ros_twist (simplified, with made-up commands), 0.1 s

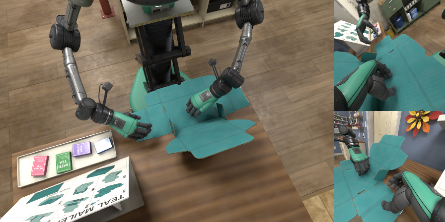R 445 -206 872, -12 55 -83, 84 50 21, 46, tips 15 16 125, 21 77 125, 4 77 126, -13 78 122, -28 80 109. L 430 34 818, 0 1 -100, -10 100 1, 30, tips 15 -25 124, 21 -70 125, 4 -70 125, -12 -70 122, -28 -72 109. Base. Camera 700 -198 1598, -35 12 -93, 32 95 1

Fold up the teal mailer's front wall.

right_twist: {linear: {x: -0.082, y: -0.020, z: -0.044}, angular: {x: -0.29, y: -0.37, z: -0.31}}
right_gripper: {position: 0.047}
right_thumb: {thumb_x: 0.000, thumb_y: 0.000, thumb_z: 0.000}
right_index: {index_x: 0.000, index_y: 0.000, index_z: 0.000}
right_middle: {middle_x: 0.000, middle_y: 0.000, middle_z: 0.000}
right_ring: {ring_x: 0.000, ring_y: 0.000, ring_z: 0.000}
right_little: {little_x: 0.000, little_y: 0.000, little_z: 0.000}
left_twist: {linear: {x: 0.000, y: 0.000, z: 0.000}, angular: {x: 0.00, y: 0.00, z: 0.00}}
left_gripper: {position: 0.030}
left_thumb: {thumb_x: 0.000, thumb_y: 0.000, thumb_z: 0.000}
left_index: {index_x: 0.000, index_y: 0.000, index_z: 0.000}
left_middle: {middle_x: 0.000, middle_y: 0.000, middle_z: 0.000}
left_ring: {ring_x: 0.000, ring_y: 0.000, ring_z: 0.000}
left_little: {little_x: 0.000, little_y: 0.000, little_z: 0.000}
cmd_vel: {linear: {x: 0.000, y: 0.000}, angular: {z: 0.00}}
